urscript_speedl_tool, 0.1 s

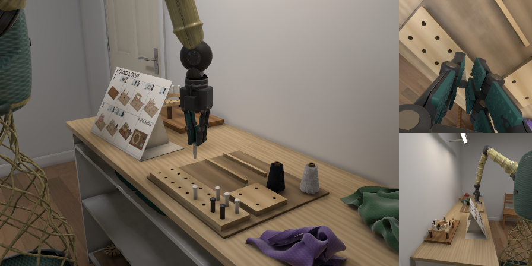R -11 365 1024, 0 100 0, 92 0 -40, 13. Base. Camera 521, 0 33 95, 100 1 0

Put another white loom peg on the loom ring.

speedl(in_tool([0.226, -0.068, -0.033, 0.03, 0.01, 0.38]), a=5)
rq_move(239)
set_base([0.000, 0.000, 0.00])
